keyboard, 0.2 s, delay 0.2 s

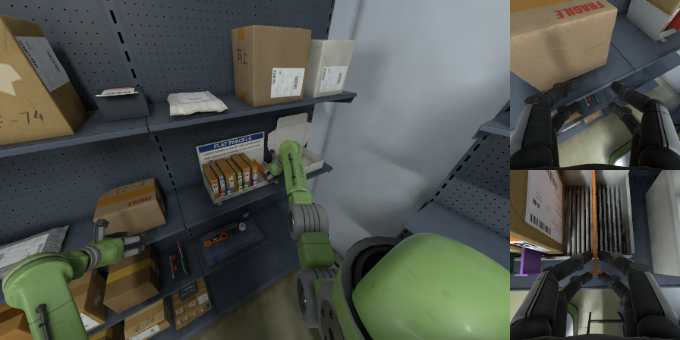R 85 551 720, -24 87 44, 87 0 49, 7, tips 18 -11 146, 18 12 146, -18 12 146, -18 -12 147. L -418 529 336, 0 67 74, 100 0 0, 45, tips 18 31 146, 18 -30 147, -18 -31 146, -18 31 146. Base. Head -29 35. Camera 1653, 0 58 82, 100 0 0

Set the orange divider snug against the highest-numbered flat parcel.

R> x7 thumb 0 8 -4 index 0 -12 -6 middle 0 -12 -6 ring 0 12 -7
